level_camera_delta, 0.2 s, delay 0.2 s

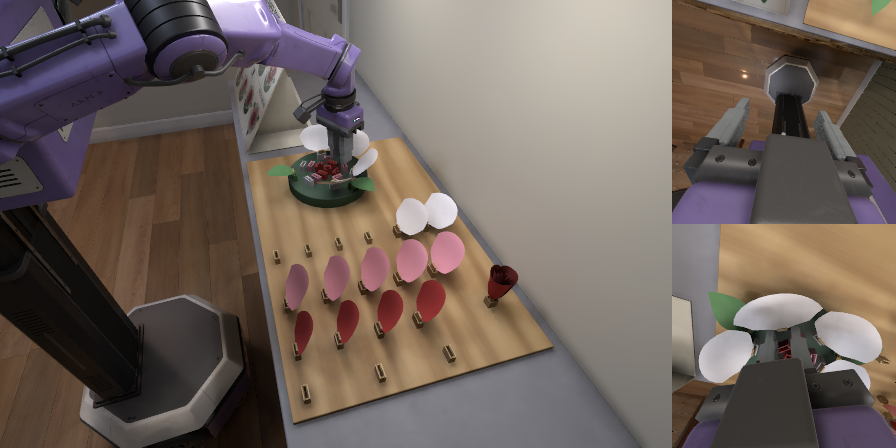R 6 491 713, 3 100 2, 71 -1 -70, 21. L -360 300 749, 0 100 0, 30 0 -95, 94. Base. Camera 557, -1 71 71, 100 1 0

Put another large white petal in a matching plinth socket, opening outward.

R503472487500503500500 L500500500
